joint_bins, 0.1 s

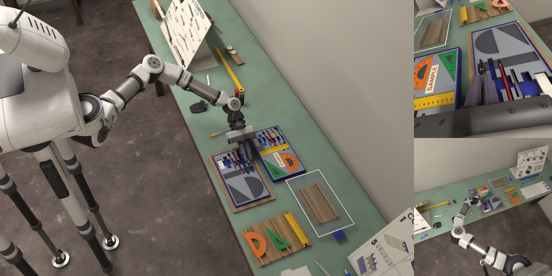R joints -46 90 119 80 19 48 98, 800 -87 815, 1 -81 -59, -100 -1 0, 9. Torso joints 652. Base. Camera 322 -977 2186, 20 59 -78, 94 -34 -1

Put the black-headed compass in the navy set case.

128 128 128 128 128 128 128 32 128 128 128 128
